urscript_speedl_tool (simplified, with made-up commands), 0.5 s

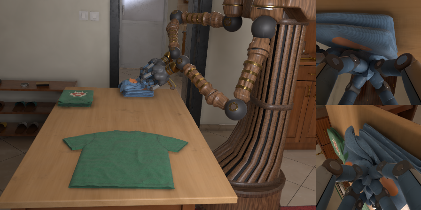R -72 507 1944, -70 55 -45, 70 41 -58, 9, tips 0 -14 174, 13 1 174, -3 14 174, -16 -2 175. L -61 507 1851, -78 55 30, 27 72 -64, 10, tips 0 15 175, 15 0 174, 1 -15 175, -13 0 173. Base. Camera 584, 2 33 94, 100 -5 0

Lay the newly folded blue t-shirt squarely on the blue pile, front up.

right: speedl(in_tool([0.010, 0.014, -0.009, -0.03, 0.03, 0.02]), a=5)
right: rq_move(255)
right: set_thumb([0.000, 0.000, 0.000])
right: set_index([0.000, 0.000, 0.000])
right: set_middle([0.000, 0.000, 0.000])
right: set_ring([0.000, 0.000, 0.000])
left: speedl(in_tool([0.014, 0.011, -0.007, -0.04, 0.03, -0.01]), a=5)
left: rq_move(255)
left: set_thumb([0.000, 0.000, 0.000])
left: set_index([0.000, 0.000, 0.000])
left: set_middle([0.000, 0.000, 0.000])
left: set_ring([0.000, 0.000, 0.000])
set_base([0.000, 0.000, 0.000])
